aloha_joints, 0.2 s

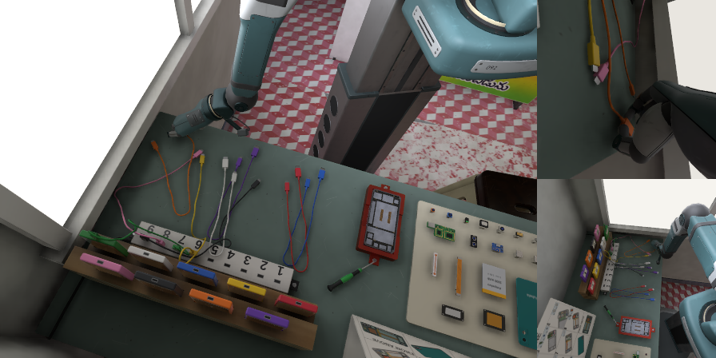R joints 101 88 83 -43 -44, -71 -581 806, -49 -28 -83, 38 -92 8, 4, tips 18 33 106, 18 59 108, 6 44 64. Torso joints 863. Base. Camera 497 -503 1599, -43 15 -89, 18 98 7
[1.771, 1.532, 1.457, -0.759, -0.776, 0.04, 0.018, 0.033, 0.106, 0.018, 0.059, 0.108, 0.006, 0.044, 0.064, 0.863, 0.000, 0.000, 0.000]

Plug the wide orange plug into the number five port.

[1.751, 1.457, 1.557, -0.795, -0.690, 0.00, 0.018, 0.037, 0.104, 0.019, 0.052, 0.104, 0.006, 0.045, 0.063, 0.863, 0.000, 0.000, 0.000]
